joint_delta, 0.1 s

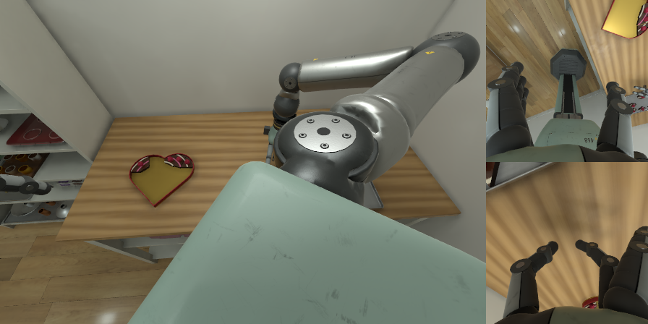R joints 78 117 -99 126 -71 -6 -9, 205 -530 877, -1 2 -100, -29 96 2, 27, tips 0 -23 145, 23 101 131, 0 21 147, -23 100 131. L joints 148 19 -109 111 -71 51 -88, 407 48 1226, 0 0 -100, 0 -100 0, 126, tips 0 76 145, 23 -74 147, 0 -74 147, -23 -74 147. Torso joints 747. Base. Head -60 54. Camera 88 -66 1464, 29 -50 -81, -87 -50 0

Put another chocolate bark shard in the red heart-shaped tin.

R487585483478525516457501t500500500i500502498m500500500r500503497 L499500500500500499501500 B500500500 E501500
